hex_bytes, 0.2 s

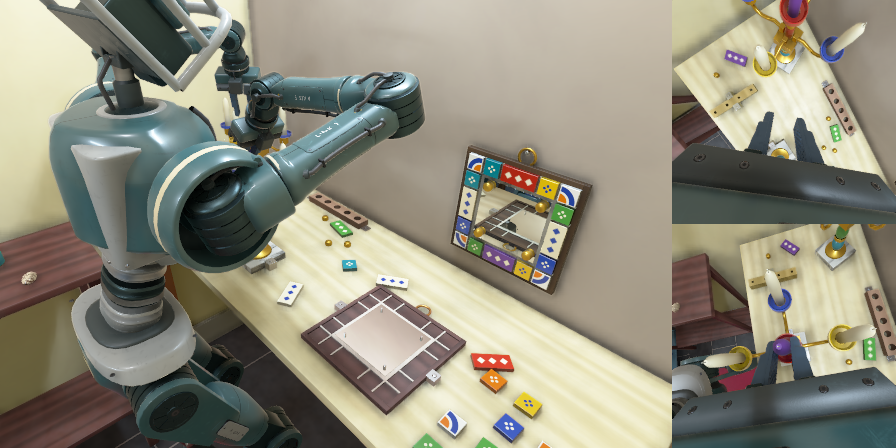R -205 412 957, -36 85 39, 74 0 67, 19. L -250 375 1188, 1 97 26, 100 0 -4, 30. Base. Camera 707, 1 53 85, 100 -1 0

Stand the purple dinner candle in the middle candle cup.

8088017F67FB7F47FFBA6800800800800800800BB1800800800
